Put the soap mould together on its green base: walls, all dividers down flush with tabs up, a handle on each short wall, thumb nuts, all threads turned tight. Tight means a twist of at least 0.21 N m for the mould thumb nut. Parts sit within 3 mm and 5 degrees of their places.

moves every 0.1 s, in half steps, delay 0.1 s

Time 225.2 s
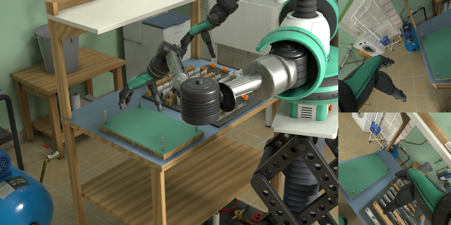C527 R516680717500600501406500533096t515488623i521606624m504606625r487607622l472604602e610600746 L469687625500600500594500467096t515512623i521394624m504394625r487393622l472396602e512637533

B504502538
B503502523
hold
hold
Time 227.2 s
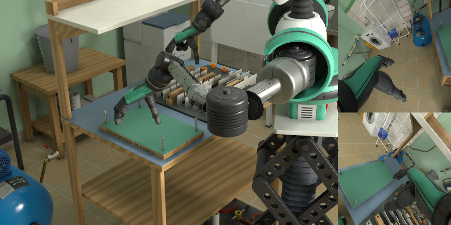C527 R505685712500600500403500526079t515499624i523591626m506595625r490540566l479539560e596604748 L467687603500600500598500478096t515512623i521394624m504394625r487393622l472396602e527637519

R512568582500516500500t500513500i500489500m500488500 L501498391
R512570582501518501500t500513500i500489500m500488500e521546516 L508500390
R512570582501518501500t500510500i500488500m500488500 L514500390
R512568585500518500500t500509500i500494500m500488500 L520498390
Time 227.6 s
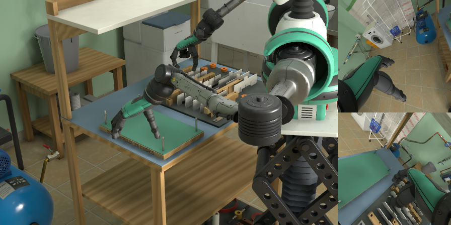C527 R507699728500600500407500536048t515515624i524577626m506579625r490540566l478539560e601615752 L468687581499600500598501478096t515512623i521394624m504394625r487393622l472396602e544636508

R513566586500518500500t500508500i500494500m500495500 L527498391
R513558589501518501500t500503500m500496500e510530504 L535500394e603494476
R513548595501518501500t500499500i500498500m500499500e508518503 L541500397
R514538602501520499500t500505499i499496499m500495499r500500499l501500499e501512501 L545498401
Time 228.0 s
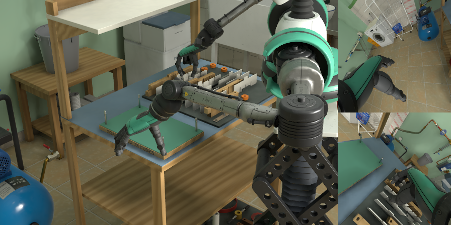C527 R510712746500600500412500547029t515525625i524568626m506569625r490540566l478539560e604623754 L473687558499600499598501478096t515512623i521394624m504394625r487393622l472396602e565634501

R516532603501520499500t500501500i500500499m500499500r500501500l501500500e504514501 L548500407
R514534602501520499500t500501500i500501500r500500501e506524503 L542500426
R512538599501520501500r500500501 L532500445
R512542593501518501500e501546504 L518498470500500500500e523498506
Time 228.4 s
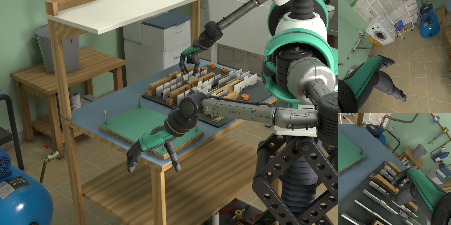C527 R513720767501600500419501559026t515526624i524567625m506567625r490540566l479539560e605626755 L483687539499600500598501478096t515512623i521394624m504394625r487393622l472396602e585633501

R513542583501516501500e482516504 L507500487
R510534561501512499500
R501526535503508500500
R499512516501504501500
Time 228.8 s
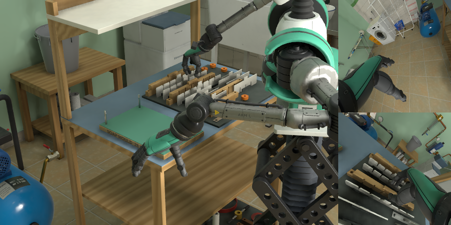C527 R516729784501600500426501568027t515526624i524568625m506567625r490540566l479539560e601630755 L485687535499600500598501478096t515512623i521394624m504394625r487393622l472396602e589633502

hold
L501498501
R500500500
hold
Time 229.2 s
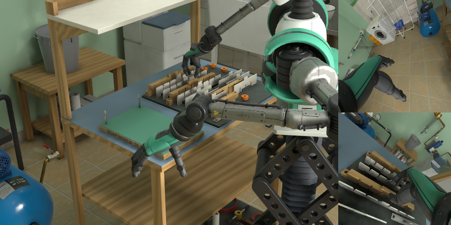C527 R516730786501600501428500569027t515526624i524568625m506567625r490540566l479539560e599630755 L485687535499600500598501478096t515512623i521394624m504394625r487393622l472396602e589633502

hold
hold
hold
hold
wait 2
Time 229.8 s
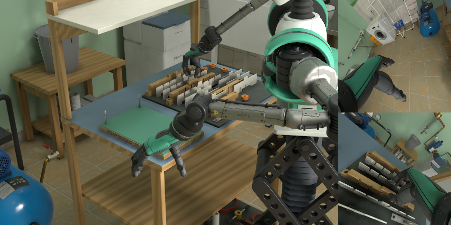C527 R516730786501600501428500569027t515526624i524568625m506567625r490540566l479539560e599630755 L485687535499600500598501478096t515512623i521394624m504394625r487393622l472396602e589633502

L501500499
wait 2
L500498500
hold
R504510499
R508522497500500497500
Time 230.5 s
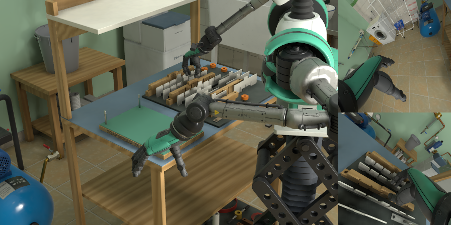C527 R516730786501600501428500569027t515526624i524568625m506567625r490540566l479539560e599630755 L485686535499600500598501478096t515512623i521394624m504394625r487393622l472396602e589633502

R507532499
R501536499
R500536500
R500530500e472504500
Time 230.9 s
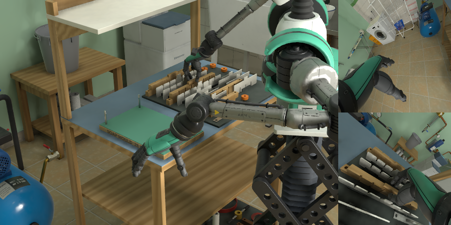C527 R517736786502600501428501569027t515526624i524568625m506567625r490540566l479539560e595630755 L485686535499600500598501478096t515512623i521394624m504394625r487393622l472396602e589633502

R500520500
hold
hold
hold
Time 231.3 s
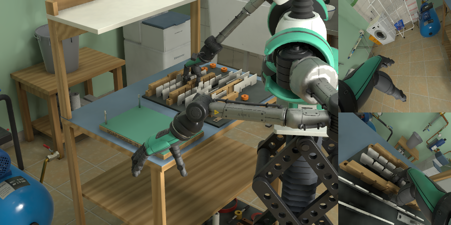C527 R517741786502600501427501569027t515526624i524568625m506567625r490540566l479539560e591631755 L485686535499600500598501478096t515512623i521394624m504394625r487393622l472396602e589633502

Rt500501500i500499500m500499500
Rt500505500i500495500m500495500
Ri500495500
Rt500505500i500495500m500495500
Rt500502500i500495500
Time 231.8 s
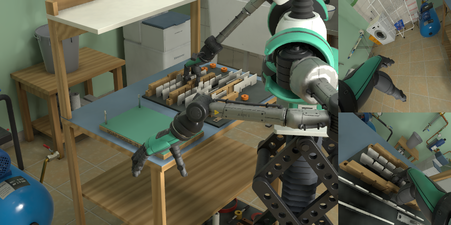C527 R517741786502600501427501569019t515529624i524564626m506563626r490540566l479539560e591631755 L485686535499600500598501478096t515512623i521394624m504394625r487393622l472396602e589633502

Ri500499500m500499500
Rt501508498i499496499m500496498r500500498l500500499
Rt501516495i499493497m500493496r500500497l500500497
Rt502519494i499491497m500491496r500500497
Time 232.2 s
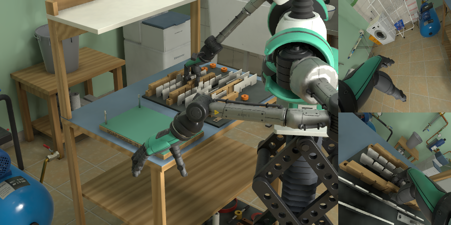C527 R517741786502600501428501569017t515530625i524562626m506562626r490540566l479539559e591631755 L485686535499600500598501478096t515512623i521394624m504394625r487393622l472396602e589633502

R500490500r500500497l501500497
R500478500i498491497m499490496r500500497
R499464499r500500497l501501498
R501454499r500500497l500500498
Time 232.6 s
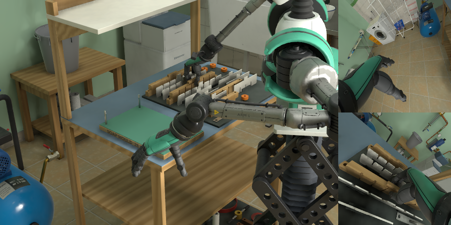C527 R517739786502600501428501569015t515532624i524561625m506562625r490540562l479539556e593630755 L485686535499600500598501478096t515512623i521394624m504394625r487393622l472396602e589633502

R501454499
R500462500t501519494m500491497r500501497l500500498
R500476500
hold
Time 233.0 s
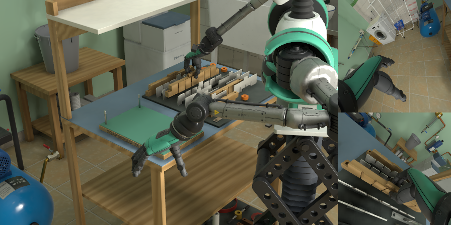C527 R517731786502600501428501569015t515531624i523561625m506561625r490540559l479539553e599629755 L485686535499600500598501478096t515512623i521394624m504394625r487393622l472396602e589633502

Rt501518494i499490497r500501499l500501499
hold
hold
Rm499491496r499501499l500501499
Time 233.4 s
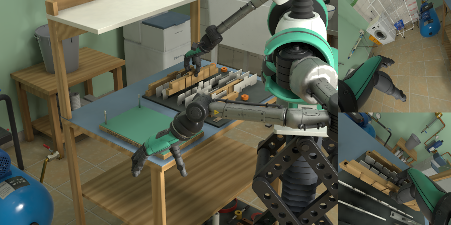C527 R517730786502600501428501569015t515532624i524561625m506562626r490541557l478540552e600628755 L485686535499600500598501478096t515512623i521394624m504394625r487393622l472396602e589633502

R499498499
hold
R499496499
hold
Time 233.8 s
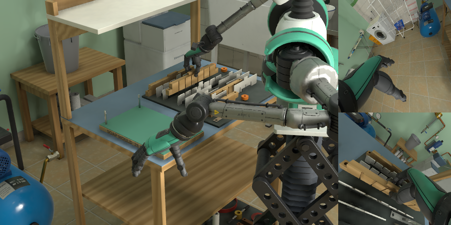C527 R517730786502600501428501569015t515532624i524561626m506562626r490542556l478541551e600628755 L485686535499600500598501478096t515512623i521394624m504394625r487393622l472396602e589633502

hold
hold
R501484499e507492499
R500468497e514482497
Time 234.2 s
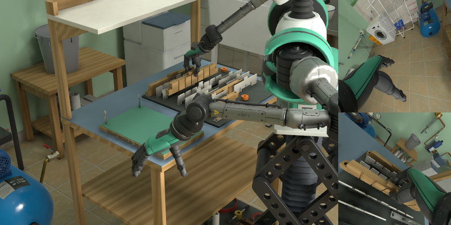C527 R517729786502600501428501569015t515532624i524561626m506562626r490542556l478541551e600628755 L485686535499600500598501478096t515512623i521394624m504394625r487393622l472396602e589633502

R499450496e513470496
R501446496
R503448497
R503462497
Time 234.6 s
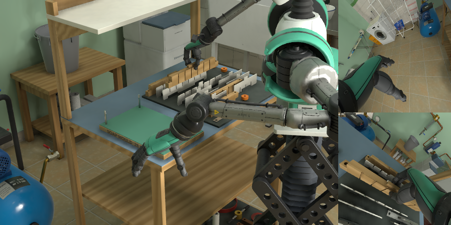C527 R517720785501600501428500569015t515532624i524561626m506562626r490542556l478541551e602623754 L485686535499600500598501478096t515512623i521394624m504394625r487393622l472396602e589633502

R501480499
R500492500 L500500500
hold
hold
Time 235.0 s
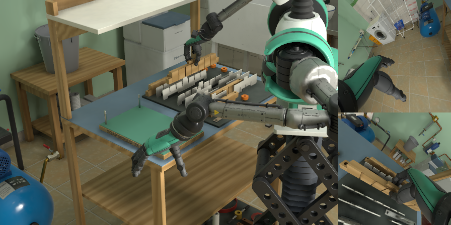C527 R517716785502600501428501569015t515532624i524561626m506562626r490542556l478541551e602618753 L485686535499600500598501478096t515512623i521394624m504394625r487393622l472396602e589633502

hold
R497498497500498500500
R493500493500496500500e504518504
R487502487500494500500e513534507
R483502483500492500500e518542507
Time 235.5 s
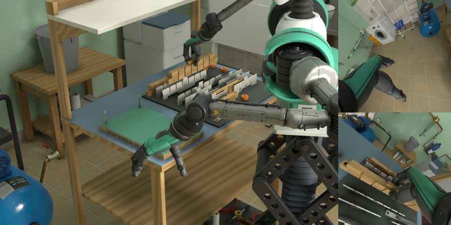C527 R516717784502600501427501568015t515532624i524561626m506562626r490542556l478541551e602619753 L485686535499600500598501478096t515512623i521394624m504394625r487393622l472396602e589633502

R482500482500492500500e518556507
R479498482501492501500e523566506
R480496486501492501500e525576503
R484496487500492500500e525586497
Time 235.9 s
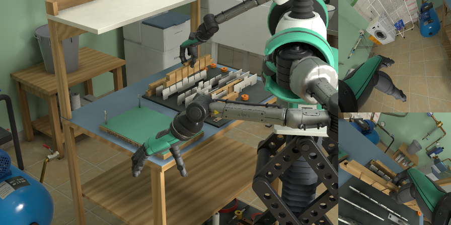C527 R512717781502600501423500563015t515532624i524561626m506562626r490542556l478541551e607630755 L485686535499600500598501478096t515512623i521394624m504394625r487393622l472396602e589633502

R480494486499492501500e513588493
R473488482500490500500e501580490
R469480480500490500500e493586484
R476478485501492501500e493596476
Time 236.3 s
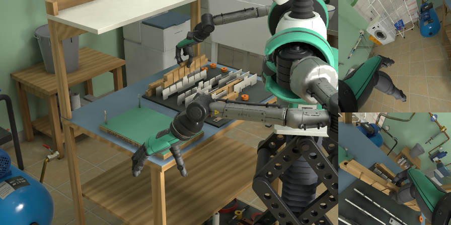C527 R507715777502600501419501558015t515532624i524561626m506562626r490542556l478541551e610647754 L485686535499600500598501478096t515512623i521394624m504394625r487393622l472396602e589633502

R487484490501494501500e494600466
R497490494500496500500e493598459
R504494496e489592455
R510500496500498500500e487586451
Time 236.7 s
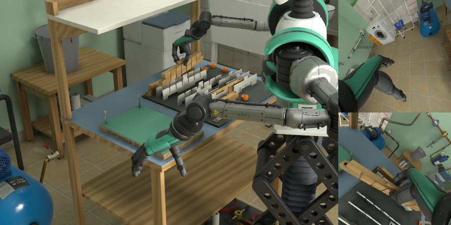C527 R505713775502600501417501555015t515532624i524561626m506562626r490542556l478541551e608667747 L485686535499600500598501478096t515512623i521394624m504394625r487393622l472396602e589633502

R513502493e489576449
R514506491e489562452
R514508491e489552455
R513508493e491542460
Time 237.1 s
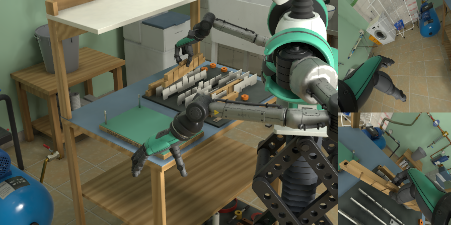C527 R507714774501600501416501555015t515532624i524561626m506562626r490542556l478541551e606683737 L485686535499600500598501478096t515512623i521394624m504394625r487393622l472396602e589633502

R511508494e491530469
R507506496e494520477
Re497510489
hold
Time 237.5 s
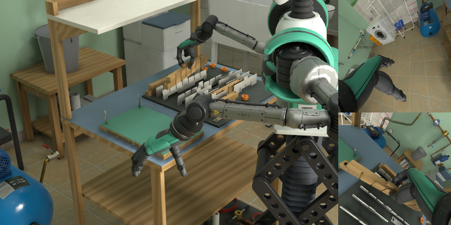C527 R509715773502600501416501555015t515532624i524561626m506562626r490542556l478541551e604690730 L485686535499600500598501478096t515512623i521394624m504394625r487393622l472396602e589633502

R500498500
hold
hold
R489498480500490500500
R476498459500482500500
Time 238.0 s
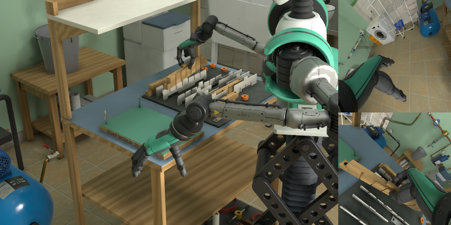C527 R509716773502600501416501555015t515532624i524561626m506562626r490542556l478541551e604691729 L485686535499600500598501478096t515512623i521394624m504394625r487393622l472396602e589633502

R462498434500472500500
R452498418500464500500
R445498408500460500500
R443498407500460500500
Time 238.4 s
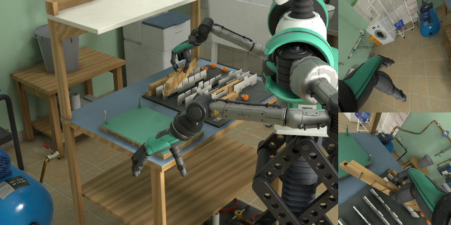C527 R502716761502600501408501538015t515532624i524561626m506562626r490542556l478541551e602691729 L485686535499600500598501478096t515512623i521394624m504394625r487393622l472396602e589633502

R445500405500458500500
R445500405499458501500
R443500404499458501500
R443500404499460501500
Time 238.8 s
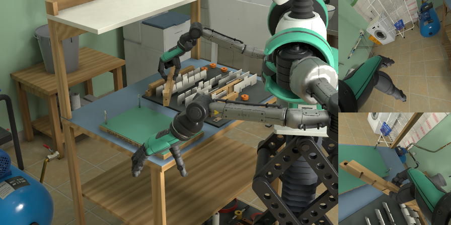C527 R490716741502600502400501510015t515532624i524561626m506562626r490542556l478541551e593691729 L485686535499600499598501478096t515512623i521394624m504394625r487393622l472396602e589633502

R443502407499460501500
R443502407499460501500
R443502407501458501500
R445502405500458503500
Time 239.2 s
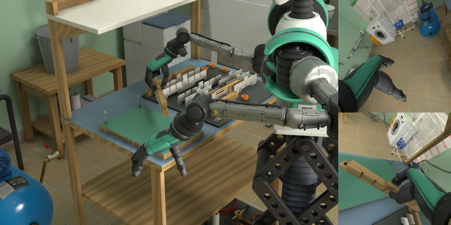C527 R478717722501600502402501481015t515532624i524561626m506562626r490542556l478541551e581691726 L485686535499600499598501478096t515512623i521394624m504394625r487393622l472396602e589633502

R445502405499460501500
R445502405499460501500
R443502407500460500500
R445504408499460501500
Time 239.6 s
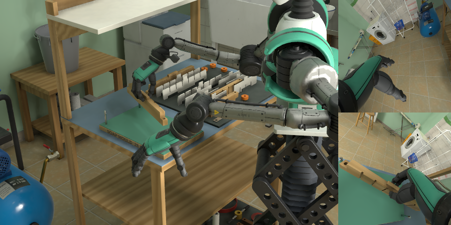C527 R467718702500600502412501453015t515532624i524561626m506561626r490542556l478541551e567689720 L485686535499600499598501478096t515512623i521394624m504394625r487393622l472396602e589633502

R447502414499462501500
R456502425499468501500
R470504448500478503500
R484510470500488503500
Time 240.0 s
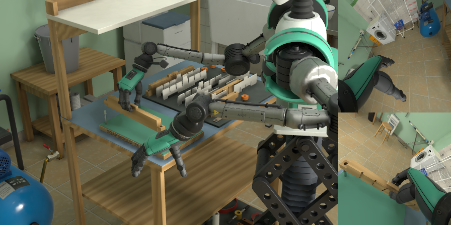C527 R456719684500600502428501431015t515532624i524561626m506562626r490542556l478541551e553684711 L485686535499600499598501478096t515512623i521394624m504394625r487393622l472396602e589633502

R494506489
hold
R500498500500500500500
hold
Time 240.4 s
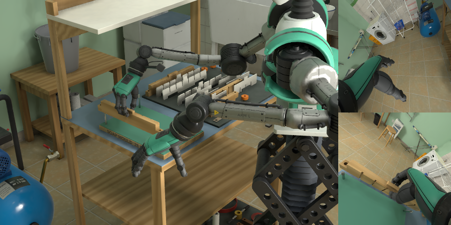C527 R454720680499600502432501427015t515532624i524561626m506562626r490542556l478541551e550683708 L485686535499600500598501478096t515512623i521394624m504394625r487393622l472396602e589633502

hold
hold
hold
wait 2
R504498507
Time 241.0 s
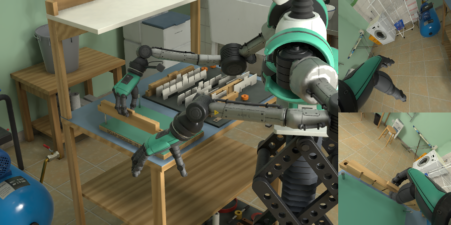C527 R454720680499600502432501427015t515532624i524561626m506562626r490542556l478541551e550682708 L485686535499600500598501478096t515512623i521394624m504394625r487393622l472396602e589633502

R510500516497500500500
R513502518
R511502517
R506502511499502499500
